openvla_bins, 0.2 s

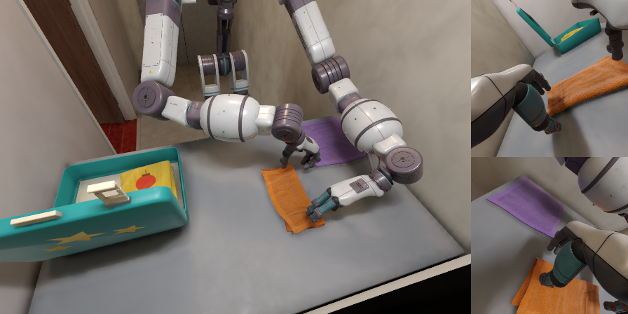R 225 25 816, -13 66 74, 97 -8 24, 64, tips 21 16 153, 30 100 154, 6 101 154. L 287 171 694, -28 68 67, 88 -9 46, 85, tips 21 -6 154, 30 -111 155, 5 -111 155. Base. Camera 690, 2 -65 -76

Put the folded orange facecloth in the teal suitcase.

126 127 125 130 132 128 138 128 128 128 128 128 128 128 128 128 130 126 127 132 129 122 224 128 134 128 128 122 128 128 123 128 128 128 128
